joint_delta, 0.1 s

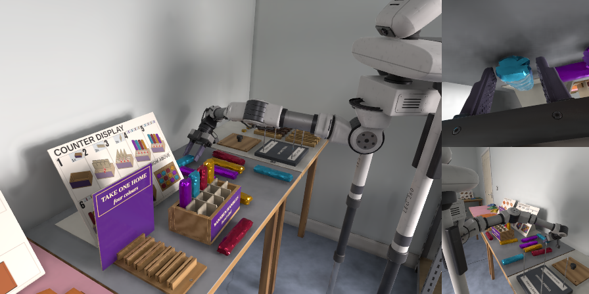R joints 20 97 118 59 107 96 55, 801 -359 22, 49 52 -70, -73 69 1, 51. Torso joints 585. Base. Camera 819 915 633, -11 -91 -40, -99 10 3

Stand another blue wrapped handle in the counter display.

R500500500500500500500496 B500500500
